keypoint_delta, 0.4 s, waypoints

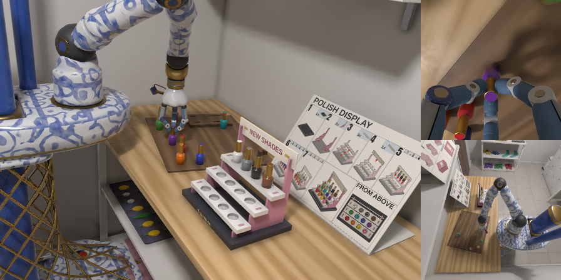R -79 552 1254, 0 100 0, 86 0 50, 13, tips 0 -14 147, 13 7 146, -13 8 146. Base. Camera 626, 4 42 90, 100 -10 0

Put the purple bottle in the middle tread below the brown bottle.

R501480495506501502496501497t500520488i475485482m525486482 B500500500
